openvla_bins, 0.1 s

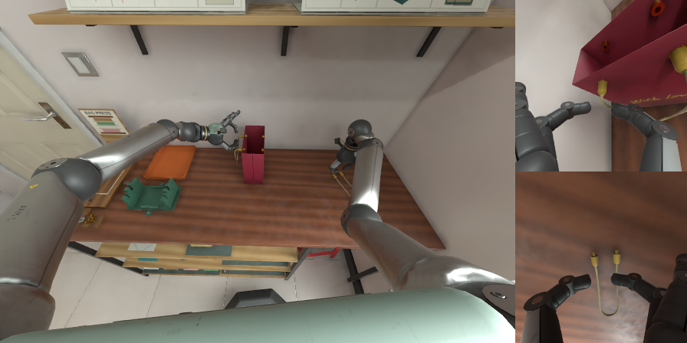R 389 -4 811, 6 64 77, 94 -30 17, 26, tips 0 -23 129, 23 102 129, 0 21 130, -23 102 129. L -92 -163 792, 78 -5 62, -1 99 10, 26, tips 0 23 129, 23 -103 129, 0 -21 130, -23 -103 129. Base. Camera 667, 0 -65 -76

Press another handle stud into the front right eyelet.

128 129 129 128 128 128 52 128 128 128 128 128 128 128 128 128 128 128 128 128 128 128 128 128 128 53 128 128 128 128 128 128 128 128 128 128 128 128 128 128 128
